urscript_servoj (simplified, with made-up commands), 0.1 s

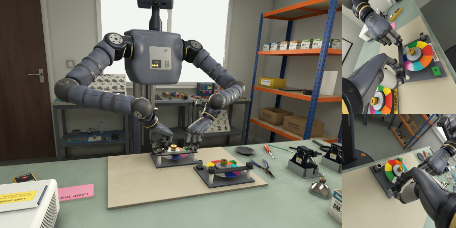R joints 40 46 -63 101 88 -66 -65, 405 -133 82, 0 -1 -100, -26 97 -1, 17, tips 15 31 124, 24 63 125, 6 63 125, -10 40 63, -21 39 56. L joints 46 33 -73 100 69 -54 -28, 435 21 81, 0 1 -100, -10 100 1, 16, tips 16 -31 124, 23 -61 125, 6 -64 125, -10 -40 63, -21 -39 57. Torso joints 778. Base. Camera 1148 -489 444, -85 47 -24, 47 88 3
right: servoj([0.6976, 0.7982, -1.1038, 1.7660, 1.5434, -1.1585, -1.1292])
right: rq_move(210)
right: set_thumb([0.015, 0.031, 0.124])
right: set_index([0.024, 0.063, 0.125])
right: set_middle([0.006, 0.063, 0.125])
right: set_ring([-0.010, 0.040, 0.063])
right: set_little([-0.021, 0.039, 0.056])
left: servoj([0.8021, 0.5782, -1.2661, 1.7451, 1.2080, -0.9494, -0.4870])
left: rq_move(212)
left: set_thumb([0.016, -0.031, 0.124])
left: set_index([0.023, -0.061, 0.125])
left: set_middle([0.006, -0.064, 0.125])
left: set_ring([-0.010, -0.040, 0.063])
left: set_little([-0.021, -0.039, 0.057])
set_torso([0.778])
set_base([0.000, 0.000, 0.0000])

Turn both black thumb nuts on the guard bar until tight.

right: servoj([0.5380, 0.8678, -1.0006, 1.9247, 1.2681, -0.9592, -0.6368])
right: rq_move(249)
right: set_thumb([0.017, 0.046, 0.119])
right: set_index([0.023, 0.055, 0.122])
right: set_middle([0.005, 0.054, 0.121])
right: set_ring([-0.010, 0.040, 0.061])
right: set_little([-0.020, 0.040, 0.054])
left: servoj([0.8943, 0.4921, -1.2976, 1.5496, 1.5451, -1.1240, -1.0692])
left: rq_move(252)
left: set_thumb([0.016, -0.046, 0.119])
left: set_index([0.022, -0.053, 0.123])
left: set_middle([0.005, -0.057, 0.123])
left: set_ring([-0.010, -0.040, 0.061])
left: set_little([-0.020, -0.040, 0.055])
